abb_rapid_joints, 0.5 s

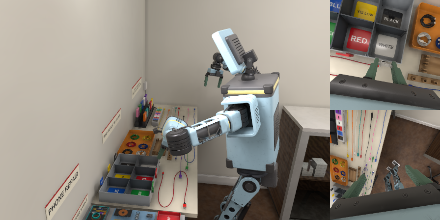R joints 92 84 -55 113 -75 107 -107, 345 -432 341, 9 15 -98, -63 -76 -17, 110. L joints 84 64 -93 131 -129 82 -88, 393 296 106, 36 14 -92, 35 -94 -1, 35. Torso joints 508. Base. Camera -210 1465 872, 42 -84 -35, -89 -45 3
T_ROB_R: MoveAbsJ [92.3,83.6,-54.9,112.8,-74.7,106.5,-107.3], vmax, fine, tool0;
T_ROB_R: g_MoveTo 110.0;
T_ROB_L: MoveAbsJ [84.2,63.7,-93.1,130.5,-129.4,82.3,-88.0], vmax, fine, tool0;
T_ROB_L: g_MoveTo 34.7;
Set_torso [507.7];
Set_base [0.0,0.0,0.0];

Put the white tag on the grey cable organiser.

T_ROB_L: MoveAbsJ [82.8,63.7,-93.7,130.2,-131.5,81.0,-87.4], vmax, fine, tool0;
T_ROB_L: g_MoveTo 0.0;
Set_base [0.0,0.1,0.0];
